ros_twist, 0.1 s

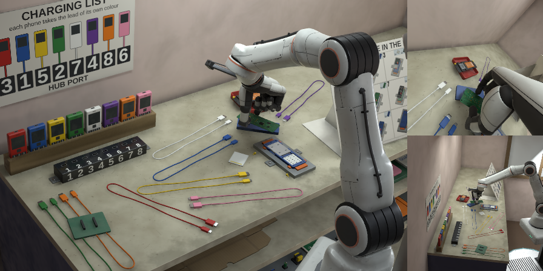R 538 -396 51, -2 0 -100, -3 -100 0, 22, tips 23 36 155, 24 96 156, 9 63 91, -15 59 82, -31 59 74. Camera -144 1156 1139, 39 -72 -57, -85 -52 8

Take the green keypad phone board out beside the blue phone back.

twist: {linear: {x: 0.165, y: -0.064, z: -0.049}, angular: {x: 0.04, y: -0.07, z: 0.47}}
gripper: {position: 0.006}
thumb: {thumb_x: 0.000, thumb_y: 0.000, thumb_z: 0.000}
index: {index_x: 0.000, index_y: 0.000, index_z: 0.000}
middle: {middle_x: 0.000, middle_y: 0.000, middle_z: 0.000}
ring: {ring_x: 0.000, ring_y: 0.000, ring_z: 0.000}
little: {little_x: 0.000, little_y: 0.000, little_z: 0.000}
